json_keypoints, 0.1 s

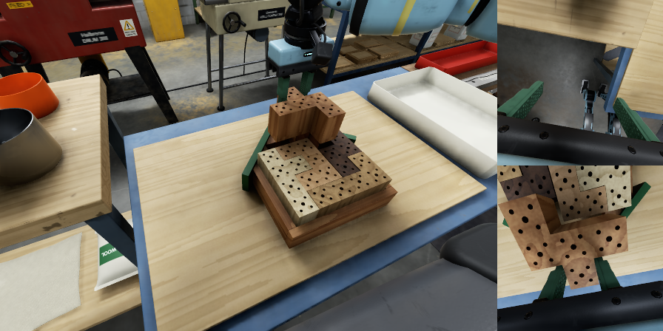R 588 -265 942, 0 0 -100, -6 100 0, 40. L 417 270 1029, 0 0 -100, 0 -100 0, 110. Base. Head -20 49. Camera 215 -27 1218, 62 -23 -75, -34 -94 0
{"right": {"points": [587.2, -265.4, 1062.0, 589.4, -295.6, 942.0, 585.9, -235.2, 942.0]}, "left": {"points": [417.3, 269.9, 1149.3, 417.3, 204.8, 1029.4, 417.1, 334.8, 1029.3]}, "base": [0.0, 0.0, 0.000], "head": [-0.352, 0.851]}

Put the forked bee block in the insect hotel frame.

{"right": {"points": [586.3, -265.1, 1057.0, 587.9, -290.3, 937.0, 585.4, -239.8, 937.0]}, "left": {"points": [416.8, 270.0, 1149.2, 416.8, 204.9, 1029.2, 416.7, 334.9, 1029.1]}}
